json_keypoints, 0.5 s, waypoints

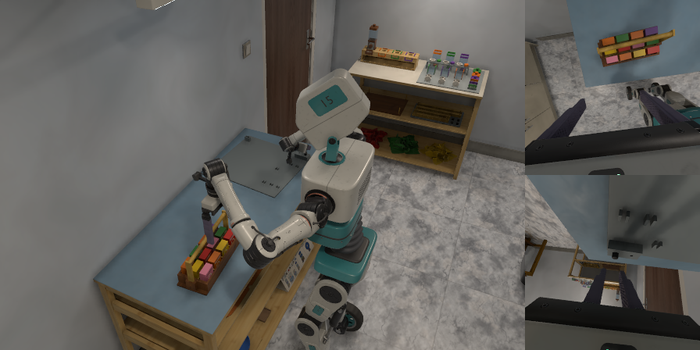R 407 -596 89, -9 -84 -54, 99 -10 0, 30. L 330 400 377, 0 0 -100, 0 -100 0, 128. Base. Camera -336 1330 1481, 37 -70 -61, -89 -45 -2
{"right": {"points": [417.7, -495.8, 153.7, 382.3, -593.6, 88.8, 432.5, -598.6, 88.6]}, "left": {"points": [329.6, 400.0, 496.8, 329.7, 325.9, 376.8, 329.6, 473.9, 376.7]}, "base": [0.0, 0.0, 0.000]}

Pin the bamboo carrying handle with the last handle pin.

{"right": {"points": [417.6, -495.8, 113.8, 382.3, -593.6, 48.8, 432.5, -598.6, 48.6]}, "left": {"points": [329.8, 399.0, 496.6, 329.9, 324.9, 376.7, 329.8, 472.9, 376.5]}}
